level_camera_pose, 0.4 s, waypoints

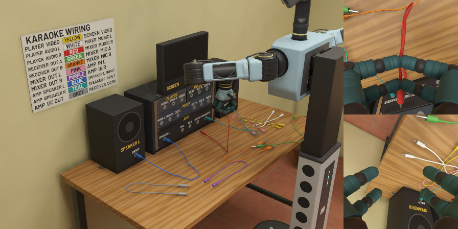R 677 825 2248, -30 95 6, -20 0 -98, 58, tips 19 -37 119, 19 37 119, -19 37 119, -19 -36 120. L 245 832 1829, 0 100 0, -92 0 -40, 0, tips 19 5 109, 19 -7 108, -19 -6 107, -19 6 107. Base. Camera 1015, 0 41 91, 100 1 0
R669706812470595506480500402058t500500500i500500500m500500500r500500500 L561708707500600500408500460000t500500500i500500500m500500500r500500500 B500500500

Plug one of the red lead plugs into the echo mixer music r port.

R669706812470595506480500402057 L562689698500600500410500543000t500488490i500517484m500516485r500485486
